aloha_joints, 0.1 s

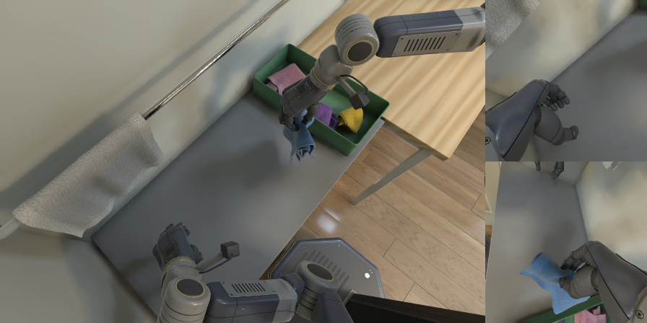R joints 57 99 -93 100 106 -61 -14, 456 -179 194, -14 -14 -98, 55 81 -19, 6, tips 14 39 123, 21 60 125, 4 61 125, -13 56 121, -28 57 109. L joints -37 33 61 115 -3 -104 -37, 462 216 129, -2 -10 -99, -98 18 0, 45, tips 15 -17 124, 21 -77 125, 4 -77 125, -12 -77 122, -28 -80 109. Torso joints 560. Camera 315 171 775, 28 -28 -92, -74 -67 -3
[-0.640, 0.578, 1.068, 2.006, -0.056, -1.810, -0.649, 0.47, 0.015, -0.017, 0.124, 0.021, -0.077, 0.125, 0.004, -0.077, 0.125, -0.012, -0.077, 0.122, -0.028, -0.080, 0.109, 0.988, 1.721, -1.627, 1.745, 1.857, -1.058, -0.250, 0.06, 0.014, 0.039, 0.123, 0.021, 0.060, 0.125, 0.004, 0.061, 0.125, -0.013, 0.056, 0.121, -0.028, 0.057, 0.109, 0.560]

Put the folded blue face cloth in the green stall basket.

[-0.638, 0.582, 1.065, 2.007, -0.058, -1.813, -0.650, 0.47, 0.015, -0.017, 0.124, 0.021, -0.077, 0.125, 0.004, -0.078, 0.126, -0.012, -0.078, 0.122, -0.028, -0.080, 0.109, 1.054, 1.737, -1.595, 1.743, 1.855, -1.067, -0.188, 0.00, 0.016, 0.050, 0.119, 0.020, 0.051, 0.122, 0.005, 0.058, 0.124, -0.013, 0.055, 0.121, -0.028, 0.058, 0.109, 0.559]
